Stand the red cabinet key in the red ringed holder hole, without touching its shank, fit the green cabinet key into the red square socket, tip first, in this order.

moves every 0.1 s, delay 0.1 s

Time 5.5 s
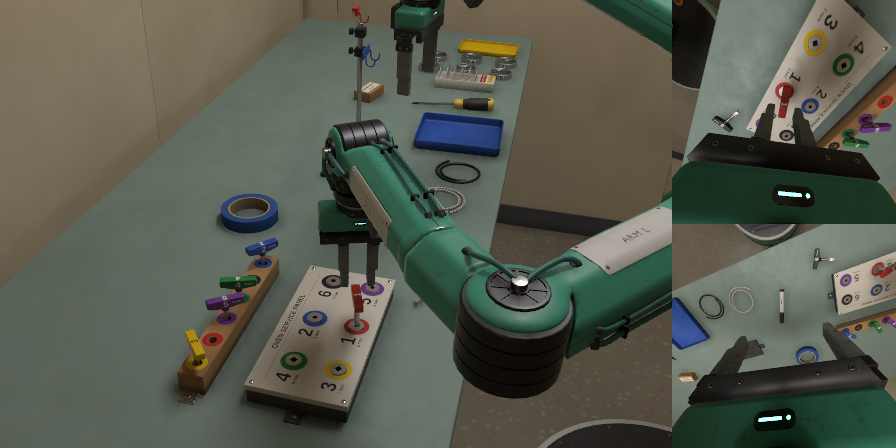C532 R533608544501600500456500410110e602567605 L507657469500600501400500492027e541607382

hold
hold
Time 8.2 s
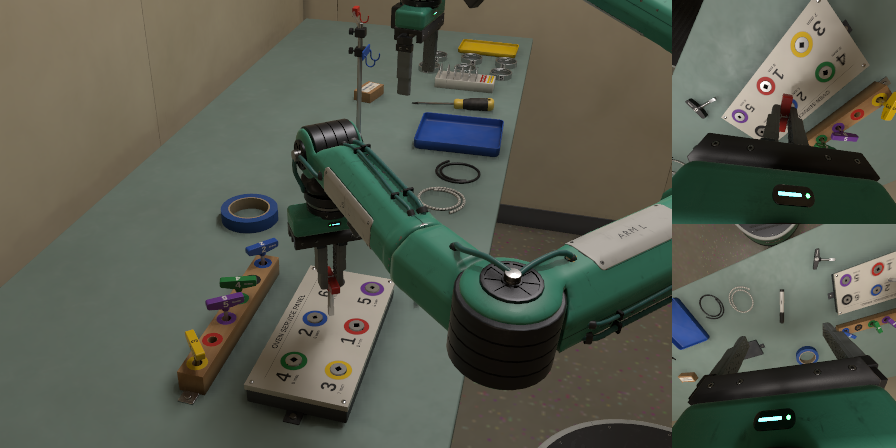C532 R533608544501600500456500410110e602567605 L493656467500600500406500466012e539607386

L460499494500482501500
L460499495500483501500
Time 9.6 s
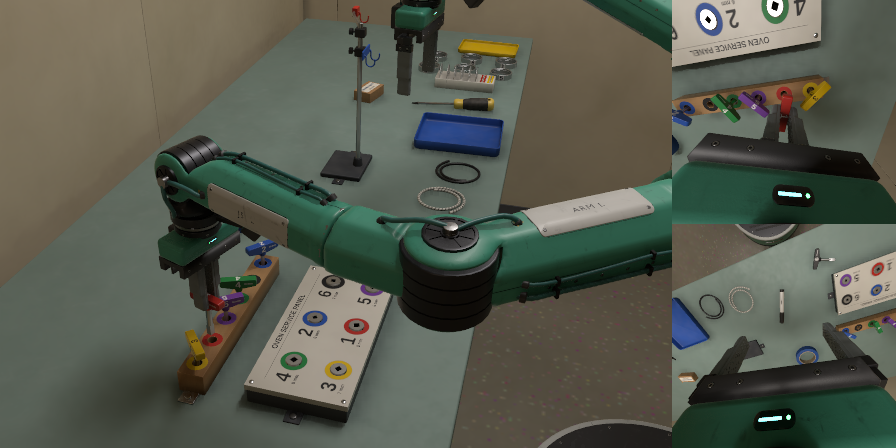C532 R533608544501600500456500410110e602567605 L453660461500600501442500419012e530608406

hold
hold
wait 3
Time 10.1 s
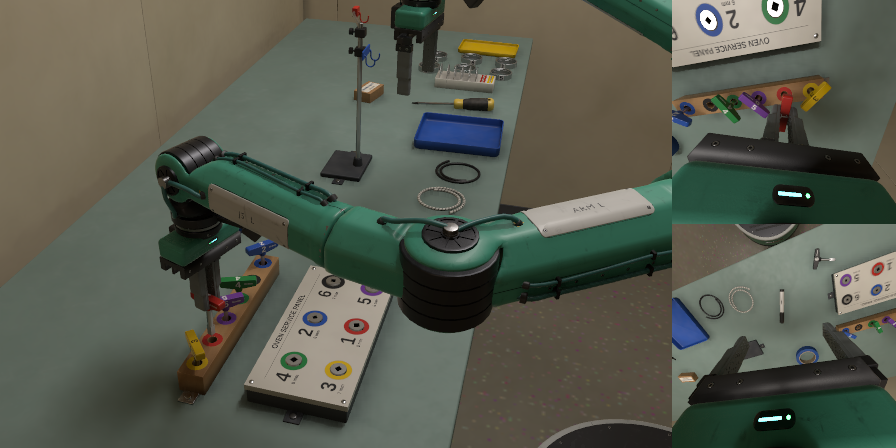C532 R533608544501600500456500410110e602567605 L453660461500600501442500419012e530608406

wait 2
L501500500
L502502500
L502506500
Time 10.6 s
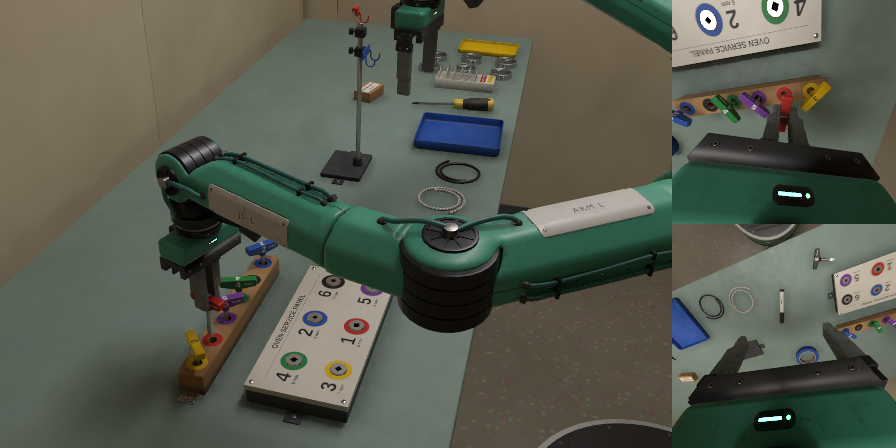C532 R533608544501600500456500410110e602567605 L453661460500600501442500419012e530608406

L502509500
L501511501
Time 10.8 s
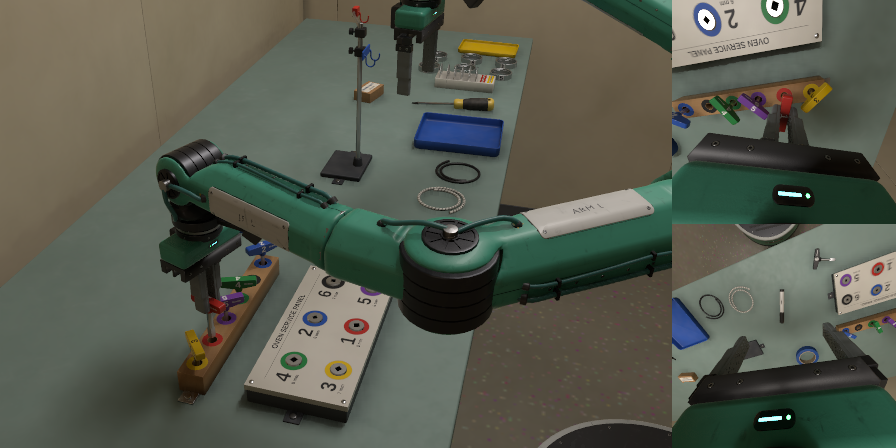C532 R533608544501600500456500410110e602567605 L453663460500600501442500419012e530609406

L501512501
L502513500
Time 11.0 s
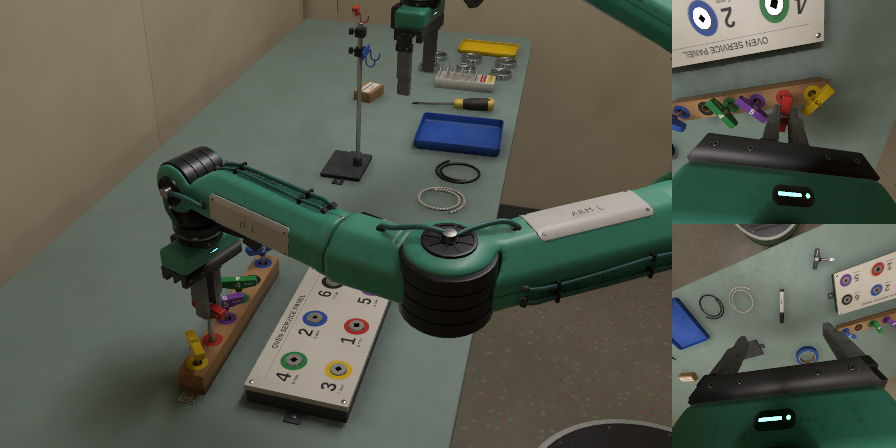C532 R533608544501600500456500410110e602567605 L453665461500600501442500419012e530610406

L502512500
L502508500
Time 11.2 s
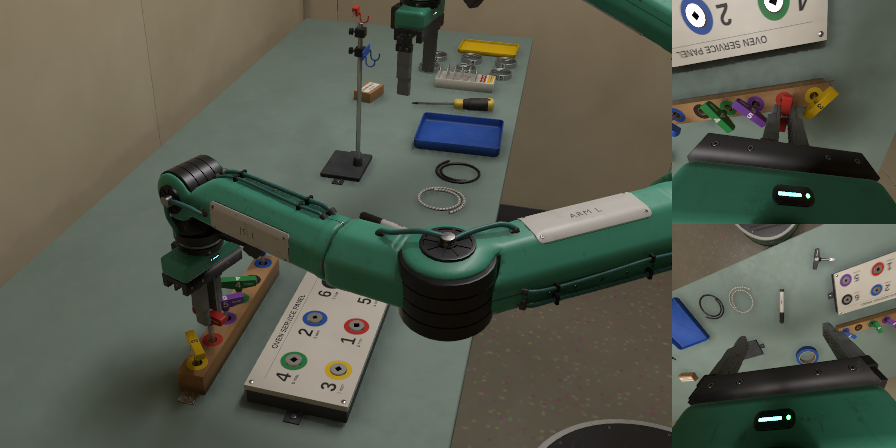C532 R533608544501600500456500410110e602567605 L453669460500600501442500419012e530612406

L501505501
hold
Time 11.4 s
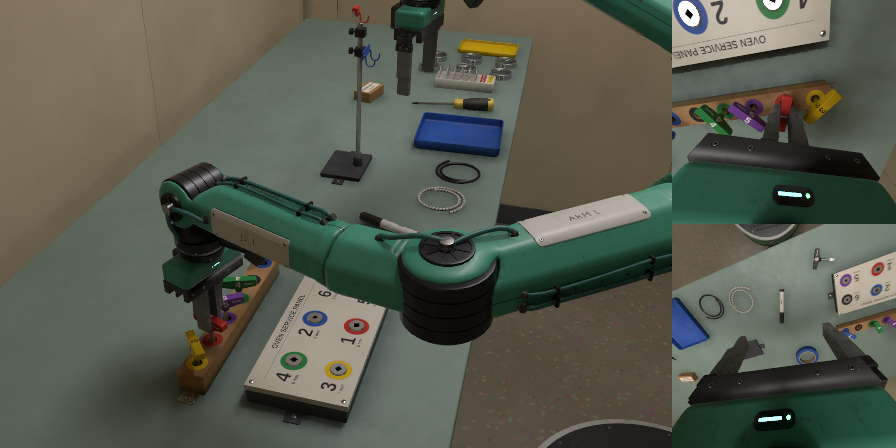C532 R533608544501600500456500410110e602567605 L453671460500600501442500419012e530612406

hold
hold
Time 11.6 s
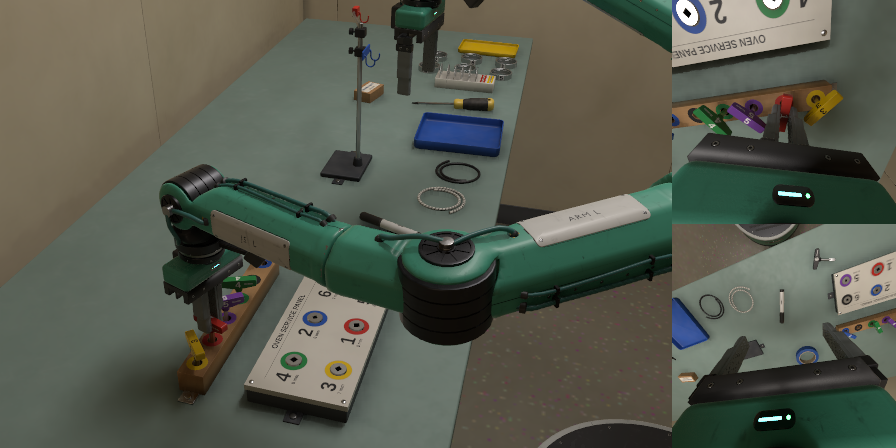C532 R534608544500600500456500410110e602567605 L453671461500600500442500418012e530612406

L502500500500500500510
hold
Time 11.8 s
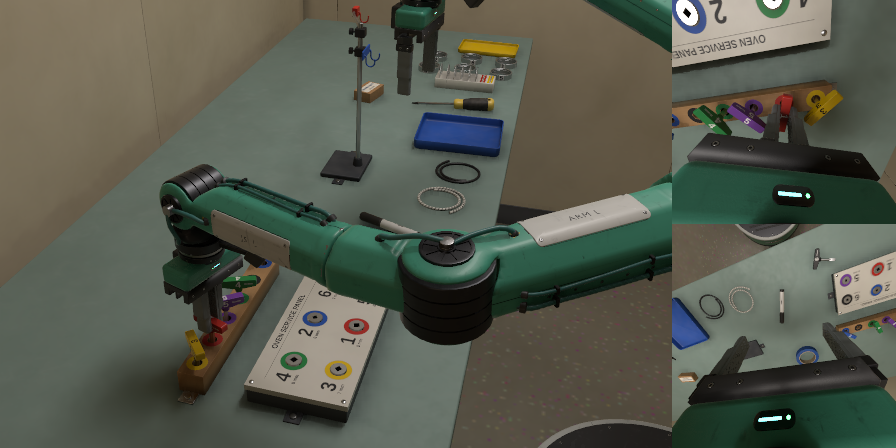C532 R534608544500600500456500410110e602567605 L453671461500600500442500419014e530612406

hold
hold
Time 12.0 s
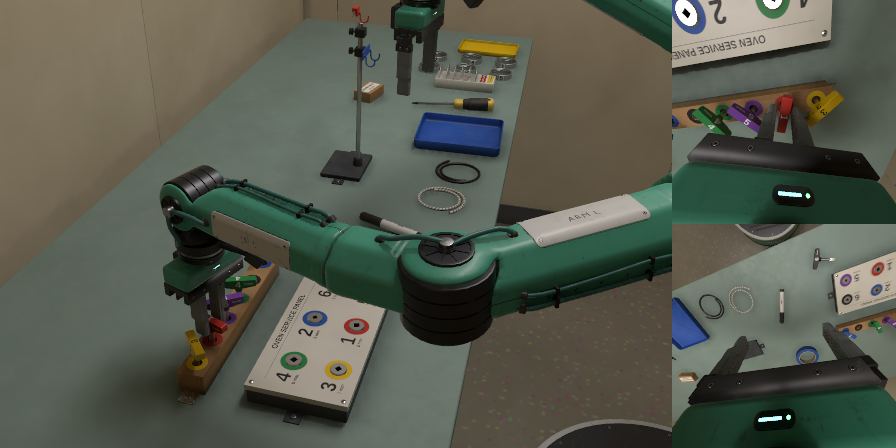C532 R533608544501600500456500410110e602567605 L453671460500600500442500419022e530613406

L501496501
L501494501
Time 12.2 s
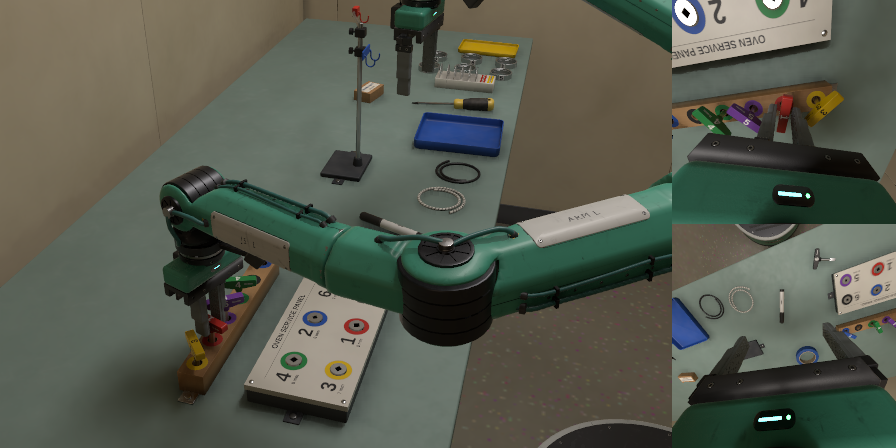C532 R533608544501600500456500410110e602567605 L453671460500600500442500419022e530612406

L501491501
L502486500
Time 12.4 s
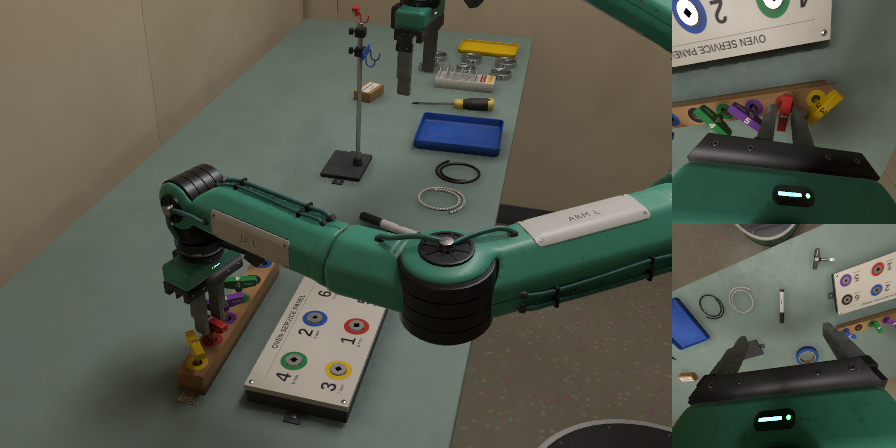C532 R533608544501600500456500410110e602567605 L453670461500600500442500419022e530612406

L502482501500496500500e499492503
L503480504500489500500e498491505
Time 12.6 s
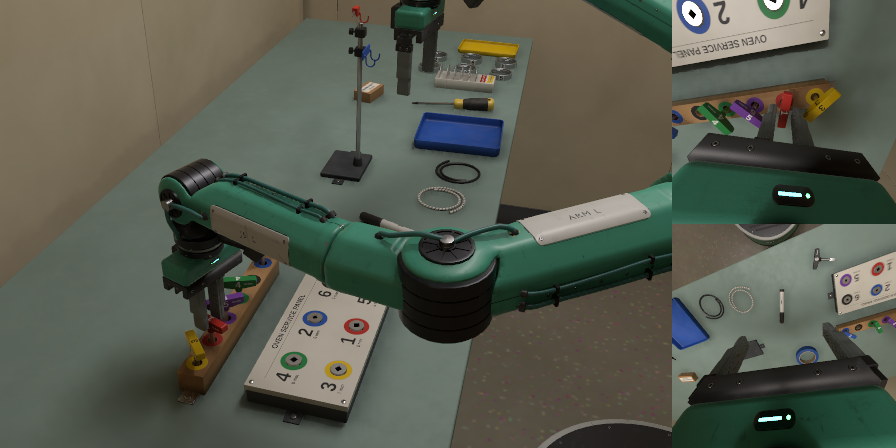C532 R533608544501600500456500410110e602567605 L453667461500600501443500418022e530610406

L504482510500484500500e497492508
L506487516500482500500
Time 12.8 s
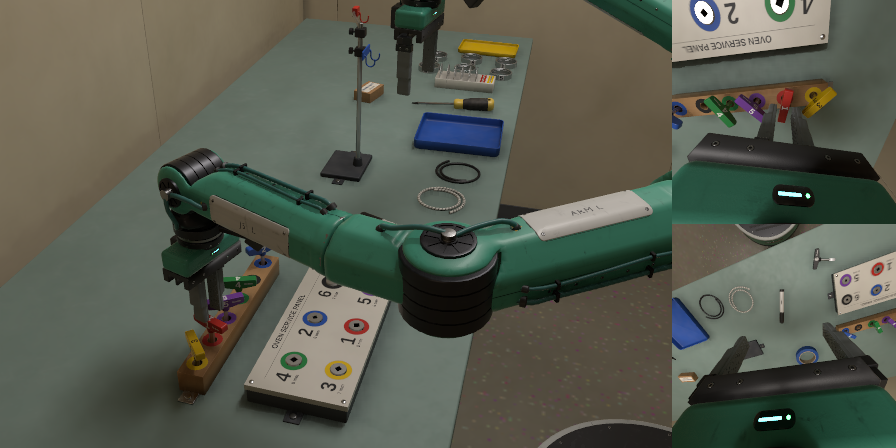C532 R534608544501600500456500410110e602567605 L454663462500600501451501413022e529608407

L508492522500481500503
L509496526500481500500
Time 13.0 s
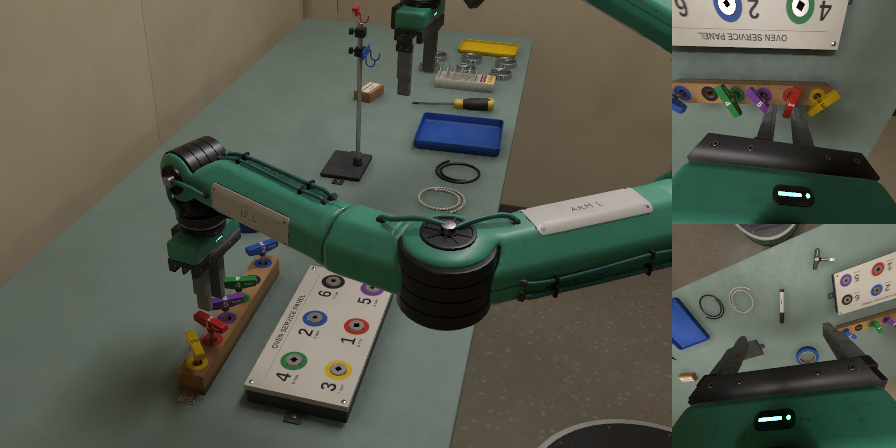C532 R533608544501600500456500410110e602567605 L455661466500600501464501407022e529608409

L510500528500481500500
L510501529500481500500
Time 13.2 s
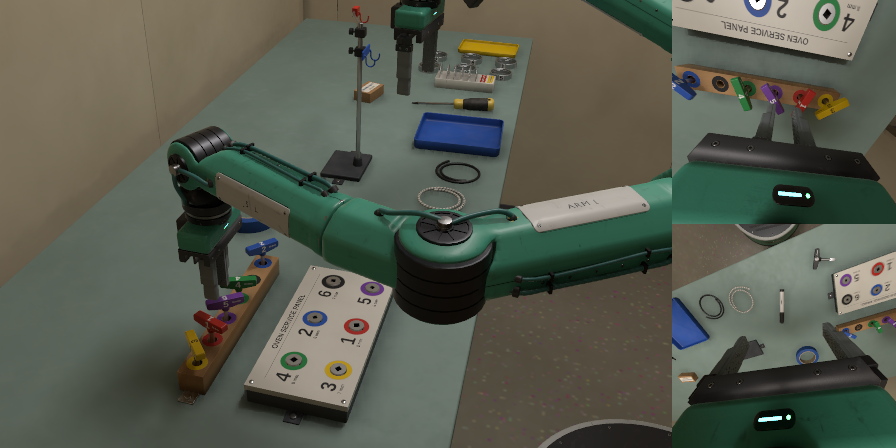C532 R533608544501600500456500410110e602567605 L456660471500600501477501403025e528608411

L510500528500482500500
L509500526500483500500
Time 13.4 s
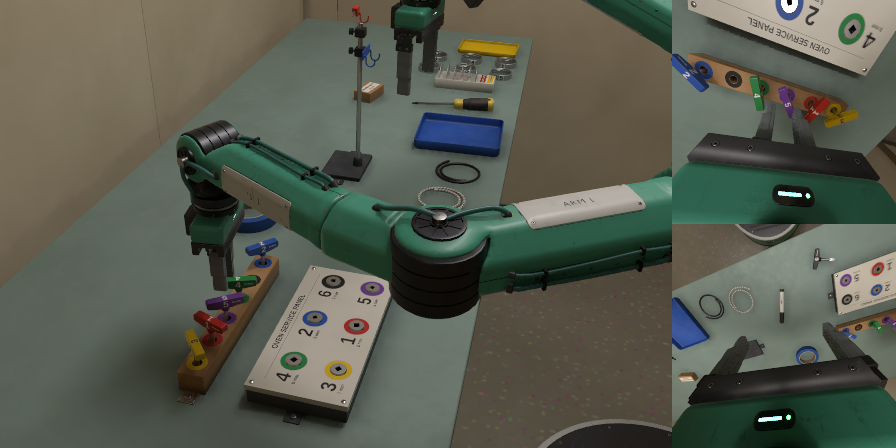C532 R533608544501600500456500410110e602567605 L458661478500600501492501400025e527609415

L507499521500487500500
L505499513500492500500
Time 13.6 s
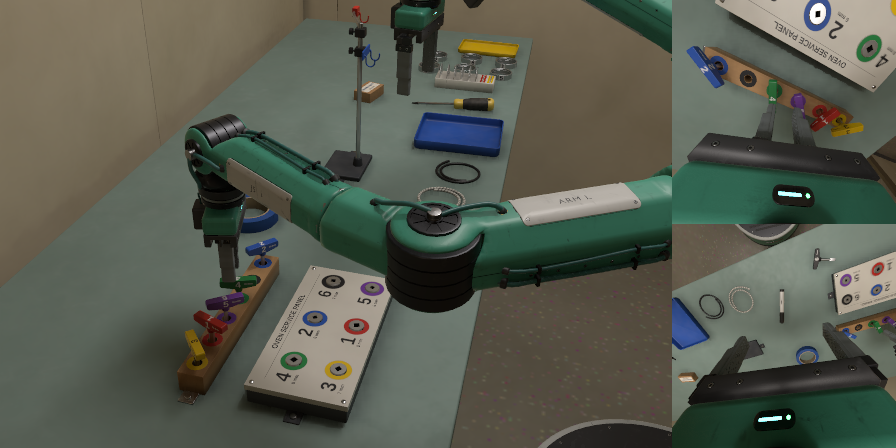C532 R533608544501600500456500410110e602567605 L460661483500600501504501400025e527609418

L504499507500496500500
L503500503500498500500
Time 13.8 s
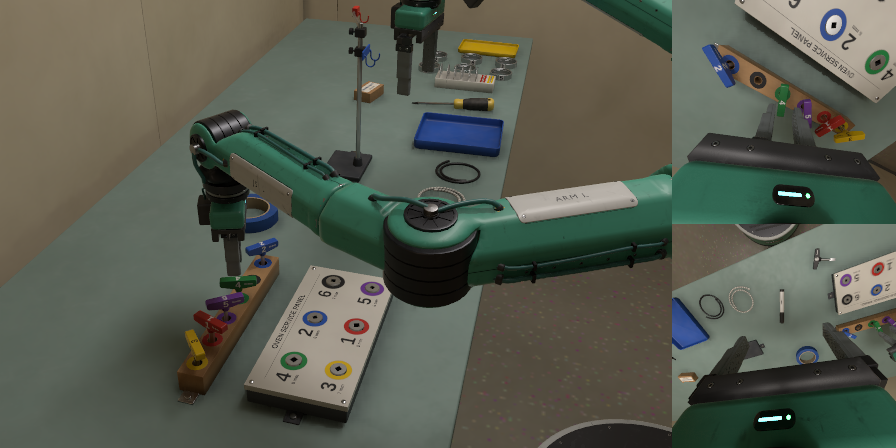C532 R533608544501600500456500410110e602567605 L460661485500600501509501400025e526609419

L501500501
hold
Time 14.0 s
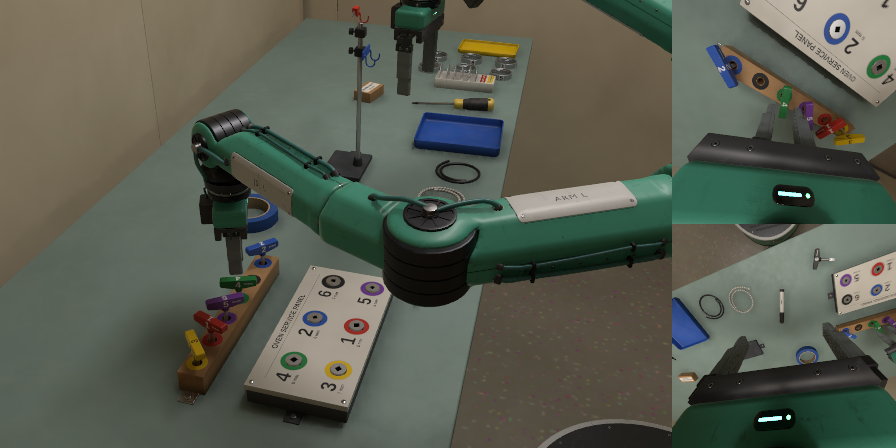C532 R533608544501600500456500410110e602567605 L461662486500600501510501400025e526610419

hold
L502499500
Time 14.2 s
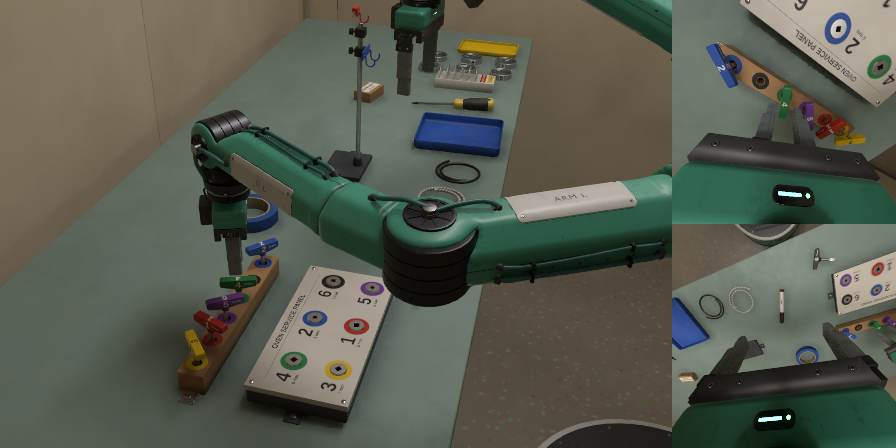C532 R533608544501600500456500410110e602567605 L460662486500600501510501400025e526610419

hold
L502502500
L501507500e499502505
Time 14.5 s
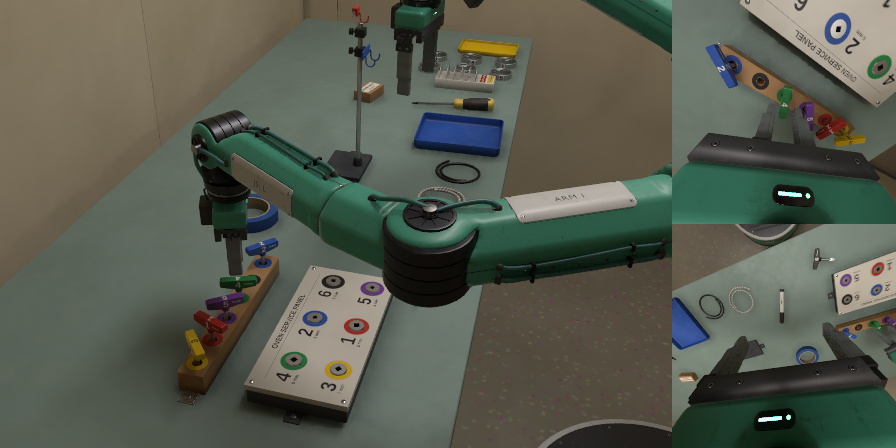C532 R534608544501600500456500410110e602567605 L460662486500600501510501400025e526610419

L501514500500501500497e500505504
L502521500e500509504
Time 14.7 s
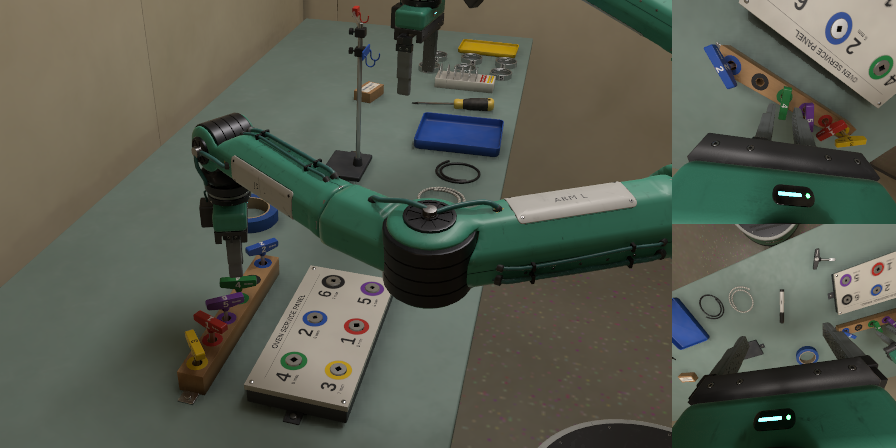C532 R533608544501600500456500410110e602567605 L460664485500600501510501400025e526610419

L502522500500500500496e499510506
L501517500
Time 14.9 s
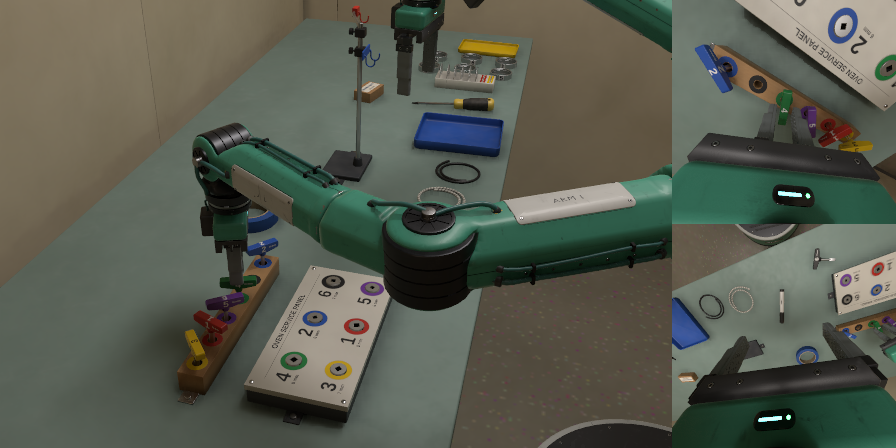C532 R533608544501600500456500410110e602567605 L460669485501600501509501400020e527612419

L502510500
hold
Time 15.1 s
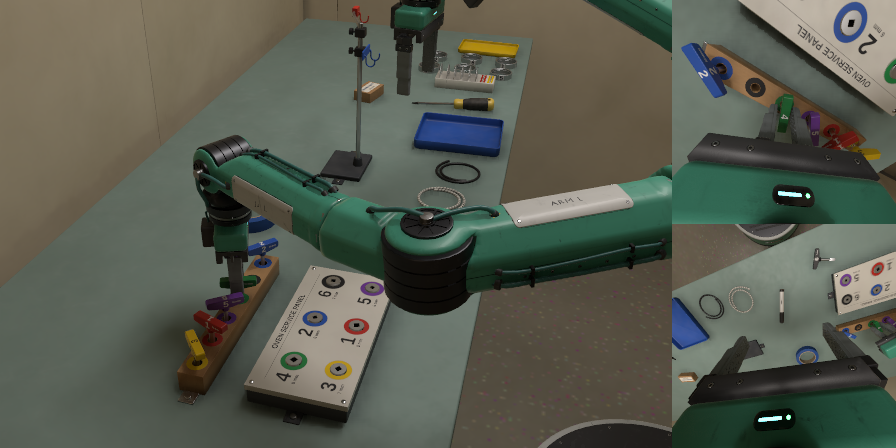C532 R533608544501600500456500410110e602567605 L460673485501600501509501400020e527614419

hold
L501498500500500501480
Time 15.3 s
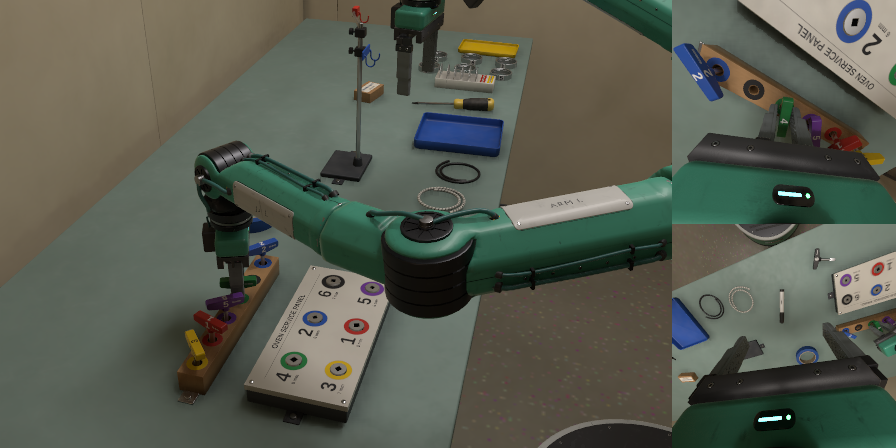C532 R533608544501600500456500410110e602567605 L461673485500600501509501400020e527614419

hold
hold
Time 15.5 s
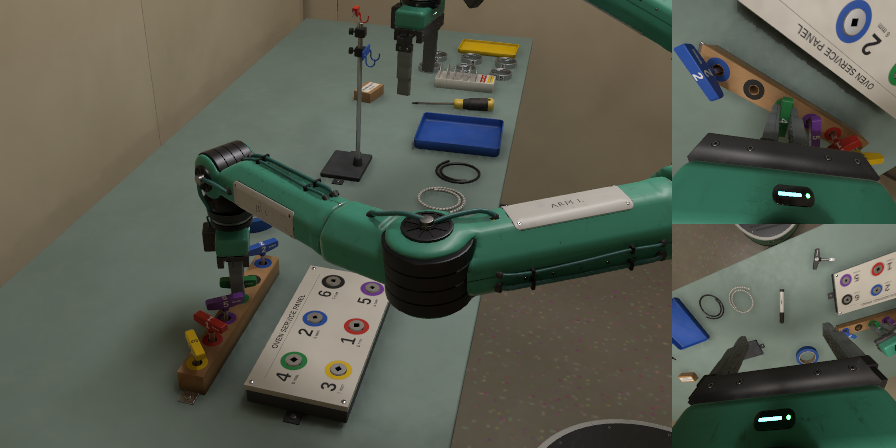C532 R534608544501600500456500410110e602567605 L460673485500600501509501400013e527614419

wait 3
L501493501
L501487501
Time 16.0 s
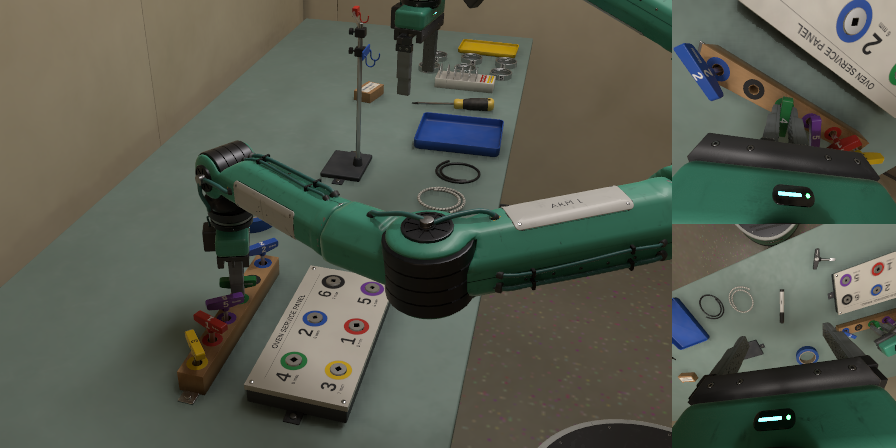C532 R533608544501600500456500410110e602567605 L460673485500600501509501400012e527614419

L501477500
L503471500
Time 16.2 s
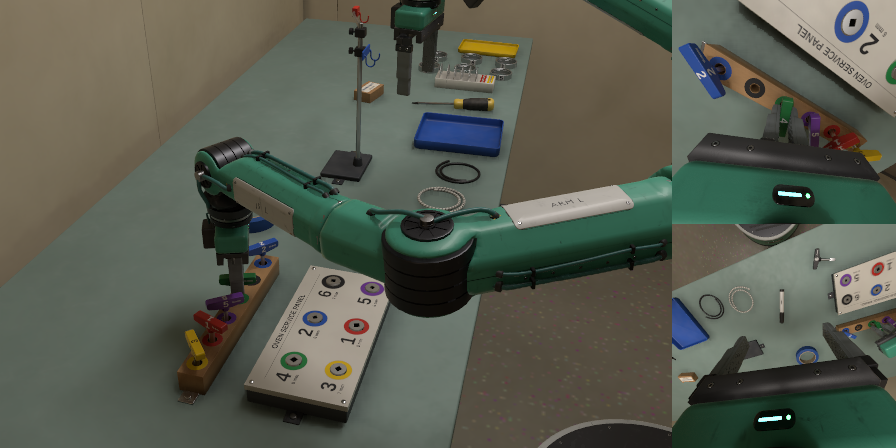C532 R533608544501600500456500410110e602567605 L460670485500600501509501400013e527612419

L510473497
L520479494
